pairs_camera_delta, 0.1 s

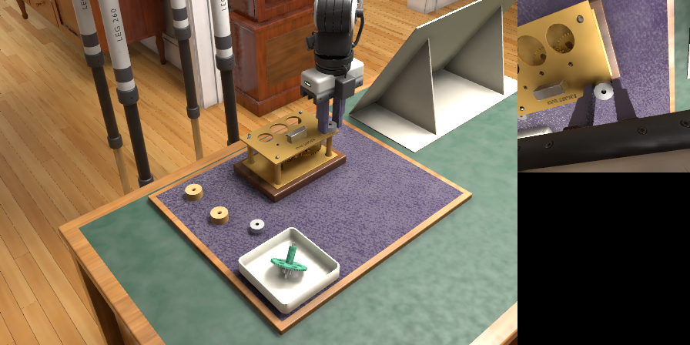R 137 -94 1045, 4 78 63, 82 -38 42, 25. Base. Camera 697, -4 -78 -63

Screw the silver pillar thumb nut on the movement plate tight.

position x=-1 y=+0 z=+0 rotation rx=-0.4 ry=+0.5 rz=+0.2 grip=+11 | base forward=+0 left=+0 turn_left=+0.0
